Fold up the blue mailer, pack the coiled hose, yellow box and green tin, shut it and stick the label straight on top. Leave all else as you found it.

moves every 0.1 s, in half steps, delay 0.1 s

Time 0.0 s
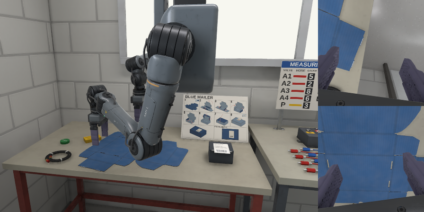C516 R475603553500600500483500402094e508515615 L434611499500600500483500401094e488586433

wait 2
Le485500490
Le475498483
Le477496485
Le481496489
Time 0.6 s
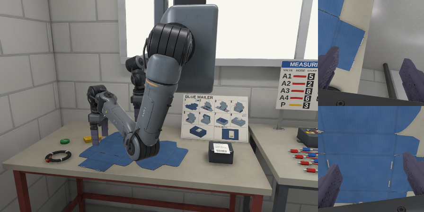C516 R475603554500600500483500402094e508515615 L434611499500600500483500401094e486585431

hold
hold
hold
B500500498
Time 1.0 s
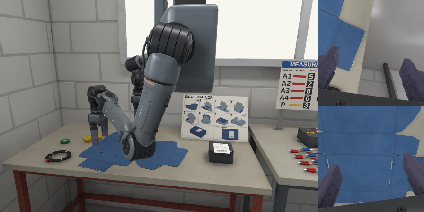C516 R475603554500600500483500402094e508515615 L434611499500600500483500401094e483585430

B500500492
B501500483
B502500473
B502499464
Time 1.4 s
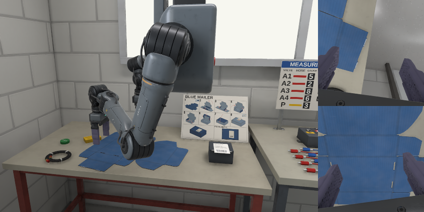C516 R478603555500600500479500402094e511515616 L435611503500600500479500402094e482585431

B503499456
B503499449
B503499442
B503499436
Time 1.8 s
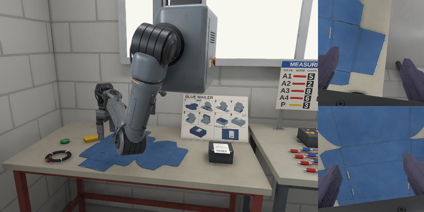C516 R489603562500600500465500406094e530515617 L439611517500600500465500406094e476585438

B504499431
B504499428
B504499424
B505499422
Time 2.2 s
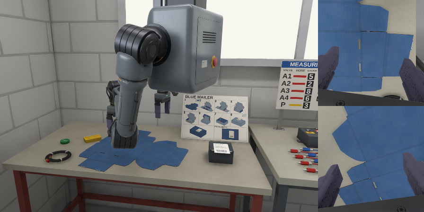C516 R509603569500600500446500416094e559515614 L449611536500600500446500416094e469585451

B505499421
B504499422
B504499423
B504498425
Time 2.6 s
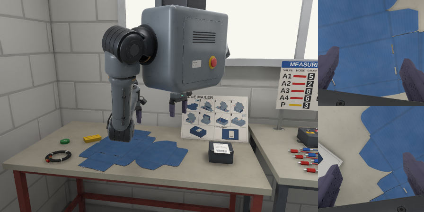C516 R531603572500600500427500432094e591515603 L466611554500600500427500432094e464585466

B504498428
B504499432
B504500438
B503499445
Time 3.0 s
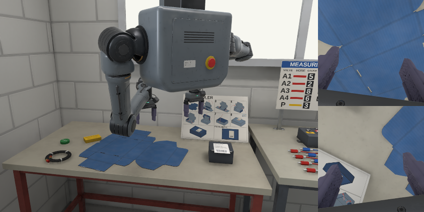C516 R550603570500600500415500448094e618515586 L482611565500600500415500447094e463585482

B503499451
B502499459
B502500467
B502500476
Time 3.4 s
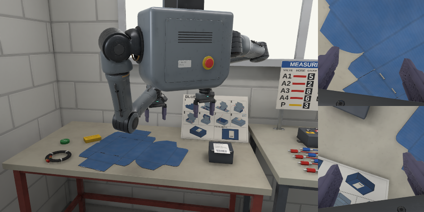C516 R565603566500600500407500463094e633515572 L497611572500600500407500462094e464585492

B501500484
hold
hold
hold
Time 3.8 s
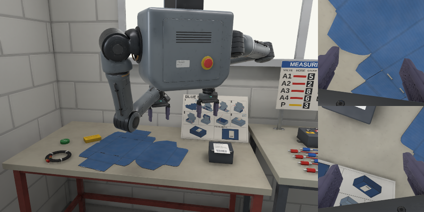C516 R568603564500600500406500466094e638515566 L501611573500600500406500466094e465585496

hold
hold
hold
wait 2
L501498506505502502500
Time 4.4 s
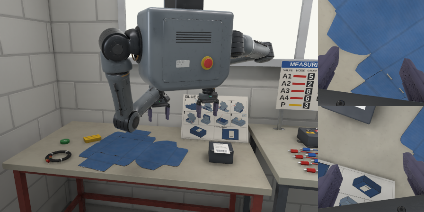C516 R568603564500600500406500466094e638515566 L501611573500600500406500466094e465585496

L503494519512508505500
L505488533520512508500
L512482546529518508500
L519474555537524511500
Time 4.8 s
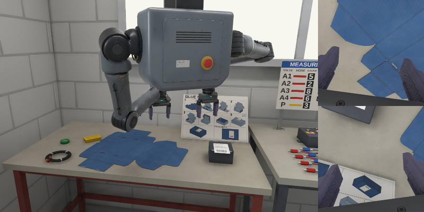C516 R568603564500600500406500466094e638515566 L502609579496599512404499473094e463584497

L528468560542530512500
L540464563547538512500
L554462558551546512500
L569462544550552511500
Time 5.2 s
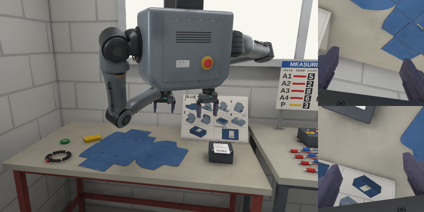C516 R568603564500600500406500466094e638515566 L509602592494589545400495498094e455582503

L582466526549560509500e445474530
L593478503544566507500e437468531
L595498475537572506500e437464530
L591520445530576505500e436462528
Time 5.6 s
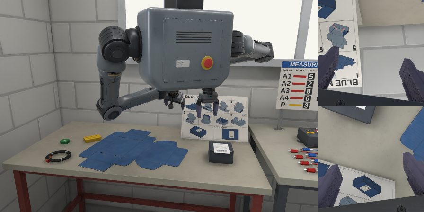C516 R568603564500600500406500466094e638515566 L528596596517568571410481540094e443575511

L579540411518580504500e435456526
L565558371504586507500e437446530
L546562334491584513500e449434541
L517556315484574521500e465428551
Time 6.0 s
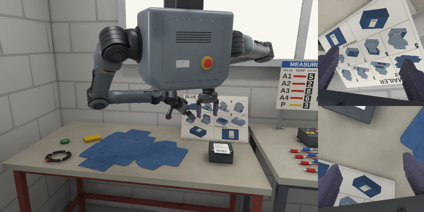C516 R568603564500600500406500466094e638515566 L544606572554563555450471582094e429565518

L482546317479564530500e483426555
L443542334482554540500e495424556
L410540357487544545500e502424553
L385538383488538548500e505430547
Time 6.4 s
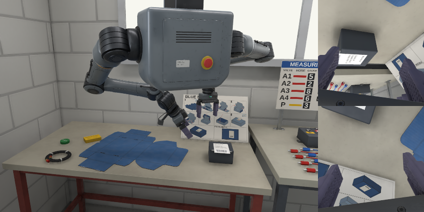C516 R568603564500600500406500466094e638515566 L537616534553582521499476597094e424549529

L367530410493532548500e507428541
L365520436496524545500e507434532
L373512456498520541500e509442527
L386504470501516538500e512454523
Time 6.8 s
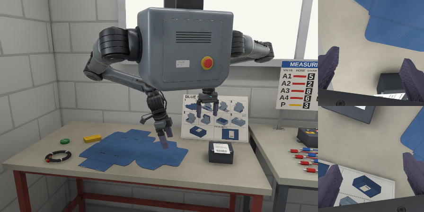C516 R568603564500600500406500466094e638515566 L509621516525596508526485595094e424534537

L404498483502512530500e511460517
L428496489501508524500
L453496495501506515500
L478496500502502508500
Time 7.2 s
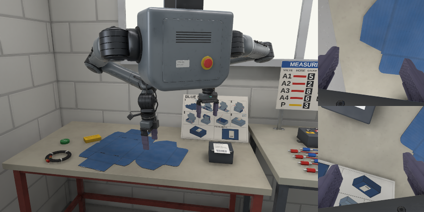C516 R568603564500600500406500466094e638515566 L489621512506600508537491593094e425525541

L491498500500500504500
L500500500
hold
hold
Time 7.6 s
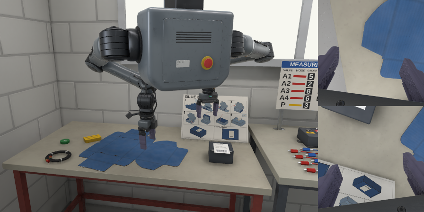C516 R568603564500600500406500466094e638515566 L488621512503600508537491592094e426524541

R455532505496484502481e458510541 L486532503500500500488
R413564510493466504462e410530574 L463558507500500500476e432542449
R393574514493462504500e396544570 L429540511e389538417
R397574509492462506460e399548553 L420512511500500500464e381510405
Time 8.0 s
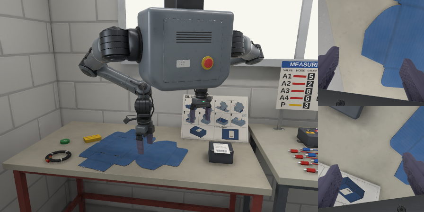C516 R556612566499600496413497451094e628518575 L482628513503600508537492592094e419529536

R400574510492462506500 L472502503e451510455
R401574512495462507460 L534504496502500499473e530524516
R406572514495462507460 L570522492e570542541
R403572511494462510460 L570544487e576556531
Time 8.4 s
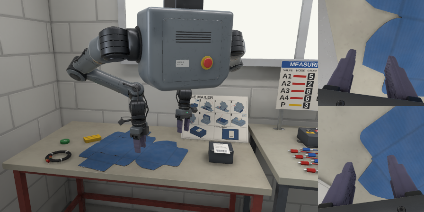C516 R533629568497599490431490428043e605529585 L480630514503600508538491592046e408533527

R397572509494462510464 L542568490500500500500e544556503
R404572510496464509500 L516580496e513546482
R441562507497480508500 L500552500
R484550504499494503500 L500518500
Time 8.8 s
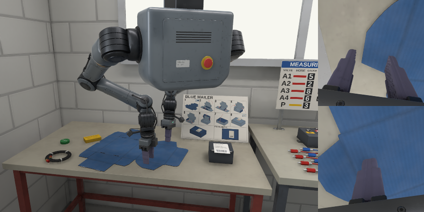C516 R511645570494598484454483413000e582539586 L488645512503600508538491592046e419545529

R505536502 L503502501
R503524501
R500518500
R500516500
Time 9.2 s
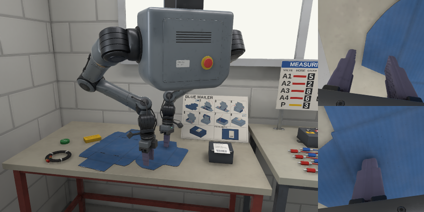C516 R511652571494598484455483412000e578543584 L488645512503600508538491592046e419546528

R502510499
hold
hold
hold
R503512496 L500522504
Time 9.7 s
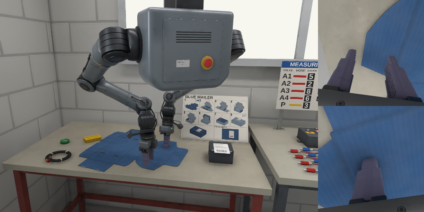C516 R511653571493598484455482412000e578544583 L488645512503600508538491592046e419545528

R504514494 L500540509e495524482
R506516490 L501538506e492528475
R507520487 L502528504e494522479
R507522483 L504514504e500512491
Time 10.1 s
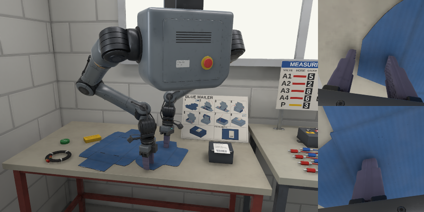C516 R511653571493599484455483412000e578544583 L488653514503600508538491592046e418550525

R508524480 L505504506
R510526479 L507506514502500499497
L510502520
L510492520
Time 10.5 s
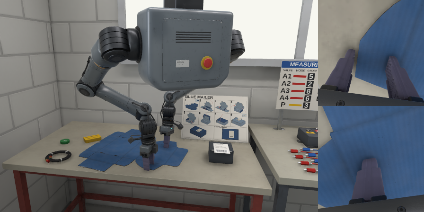C516 R511653571493599486455484412000e579544583 L488653515503600506538494592049e419551524

L509480513
L512468519
L512464523504500498507
L515464530
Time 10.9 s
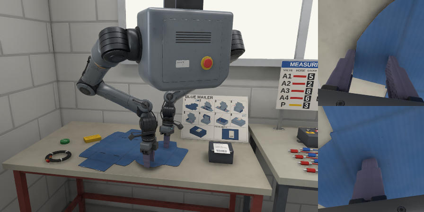C516 R511653571493599486455484412000e579544583 L489650516502600506538494592048e419550525

L515470530
L504494504
L494524479
L491542473
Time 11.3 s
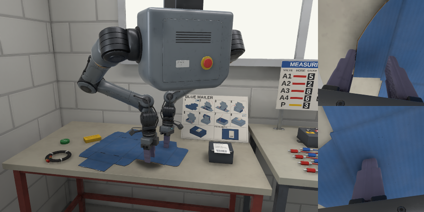C516 R511653571493599486455484412000e579544583 L489646517503600506538493592046e419548527

L495542482502500499510e497514486
L503524496
L508500507500500500490
L508480512
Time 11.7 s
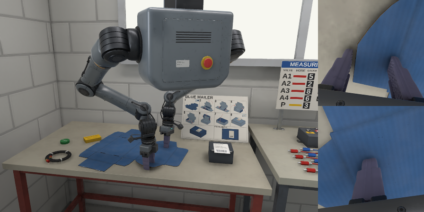C516 R511653571493599486455484412000e579545583 L489652516503600508538491592055e418551524

L508470512
L512466519
L518468536
L526472552
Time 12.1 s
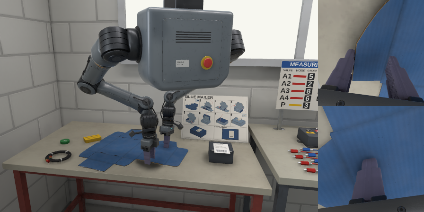C516 R511653571493599486455484412000e579544583 L490646519502600506539493592049e419548526

L531474565
L530482563
L524492553e522484522
L525508550e522492518
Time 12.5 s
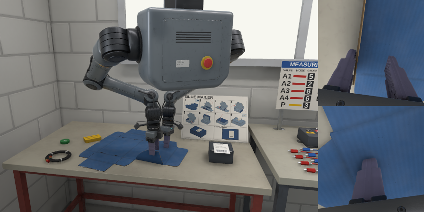C516 R511653571493599486455484412000e579545583 L495641531503600507538492592046e424545532

L523524546e525506510
L517536534e522512504
L514542524e519514502
L509538513
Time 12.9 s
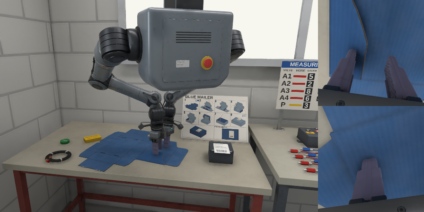C516 R511653571493599486455484412000e579545583 L499647542503600508538492592046e429545534

L504528503
L500516496
hold
hold
L498478487
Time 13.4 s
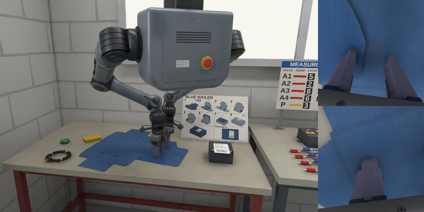C516 R511653571493599486455484412000e579545583 L500651544503600508538492592046e432547534

R508524480 L495450480
R508520485 L491434473
R505512488 L490430467
R504504494 L493440477e485466510
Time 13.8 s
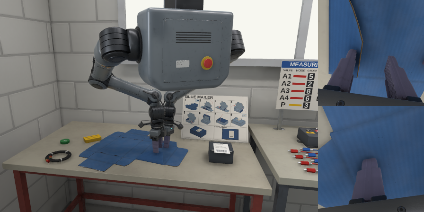C516 R511653571493599485455484412000e579545583 L499641541503600508538491592045e428544535

R501492497 L493454481498500501495
R500470500 L482472446495500503500e488482504
R499452503 L468490413490500503500e486480503
R501466502 L472500436e492482502
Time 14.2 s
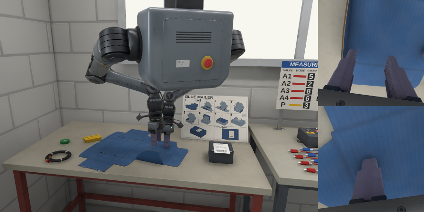C516 R511650570493598484455483412000e579543584 L496631534503600507538493592044e425538536

L489502479496500502500e498494501
R500500500 L499502498
hold
hold
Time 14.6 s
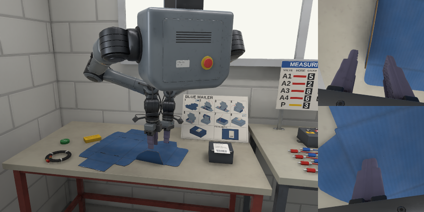C516 R511645571493598484455483413000e580541585 L493630525502600503538496592040e424536536

hold
hold
L502532499500500500496
L502564499500500500480
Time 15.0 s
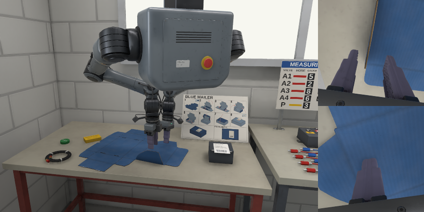C516 R511645571493598484455483413000e580541585 L493631526502600503538496592040e424536536

L502568499
L501554502
L499530503
L500510500
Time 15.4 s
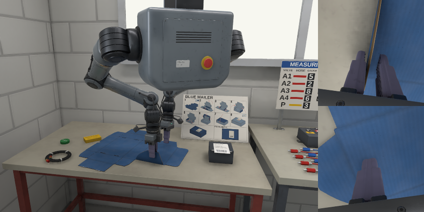C516 R511645570494598484455483413000e580541585 L493645526501600503538497592020e425543533

hold
L500500500500500500480
hold
hold
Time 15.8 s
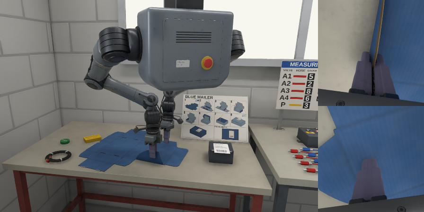C516 R511645570493598484455483413000e580541585 L493645526501600503538497592007e425544533

hold
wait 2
L496500484500504500500
L492500466500510500500
L486500445500518500500
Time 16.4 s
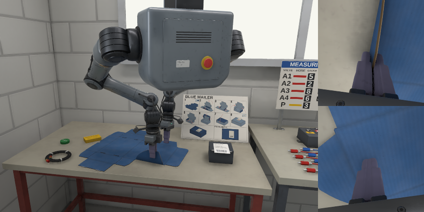C516 R511645571493598484455483413000e580541585 L493645525501600503538497592007e425544532

L479500432500522500500e487502491
L478500428500522500500
L478500433500522500500e476516474
L483500448500518500500e474524466
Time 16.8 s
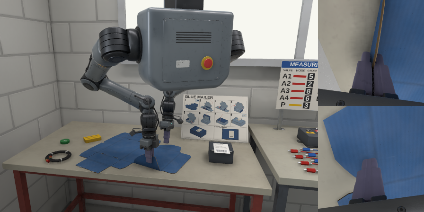C516 R511646570493598484455483413000e580541585 L490645513502600503551496586007e421545530

L488502468500510500515e483518475
L495502485500504500500e495508489
Le501502497
hold
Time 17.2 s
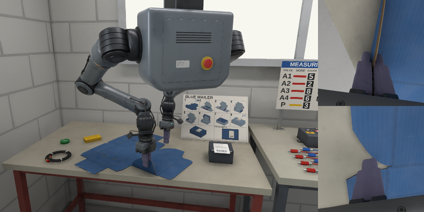C516 R511645570493598484455483413000e580541585 L486645503503600503560496580007e417549525

hold
hold
hold
hold
R517500489502504499511 L500480500500500500504
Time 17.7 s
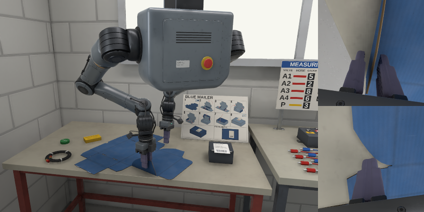C516 R511645571493598484455483413000e580541585 L486645502502600503560496580022e417549525

R535500480505510497522e533496499 L500458500
R544502476505512497500e537496497 L499442498
R540502478505512497534 L495434503500494500495
R538502478506512499500 L473458522501464497500
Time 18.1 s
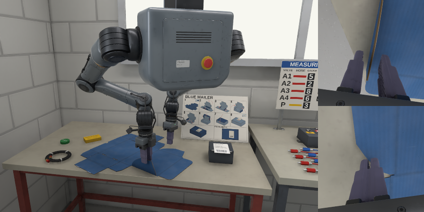C516 R516646568494599487450485414003e585540585 L486639502503600503560496580026e417545527

R540500478506510499521 L453488544502432495489
R539500476504510498500 L445500555503416492500
R536502478504510498500 L455502554502414490485e429478439
R522502487504506498500 L496508538501416488500e478504469
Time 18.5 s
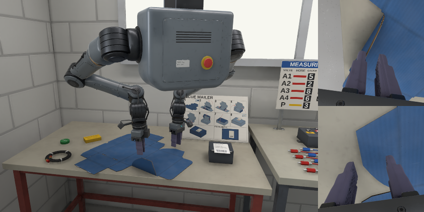C516 R526646562494599491442490419045e594541583 L477631510505600506520493598014e404539519

L540514518501416488497e519536497
R503498501 L563522493500414487500e539558503
L563530475500416487495
L553546471498426487500
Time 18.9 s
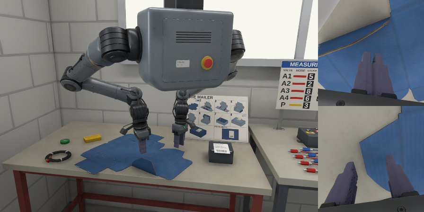C516 R529646560495600493440492420045e596541582 L483634515508599510455494589004e405545516

L537562479499440489500
L517562489499466494500e504532467
L503552496501488497500e500510487
L499536503
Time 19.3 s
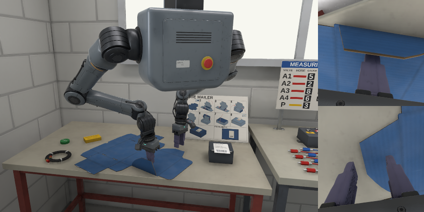C516 R529646560495600493440491420045e596541582 L491645510510599513422500562000e409557509

L500524500
L500518500
L500514500
L500514500
